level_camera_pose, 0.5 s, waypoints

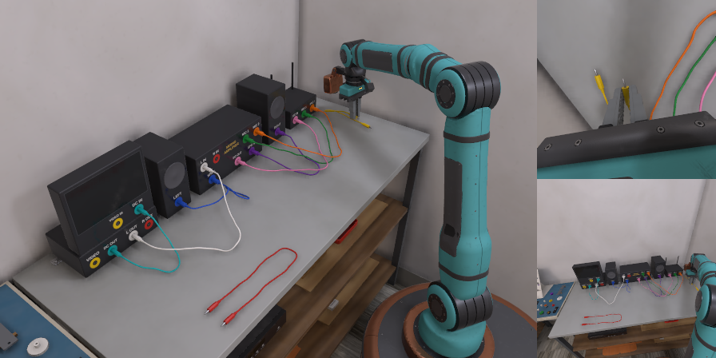R 292 887 1552, 7 100 -6, -77 2 -64, 10. Camera 955, -1 60 80, 100 2 0
R573722638507600494423502436010

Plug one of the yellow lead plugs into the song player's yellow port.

R570682638498598519414508450000
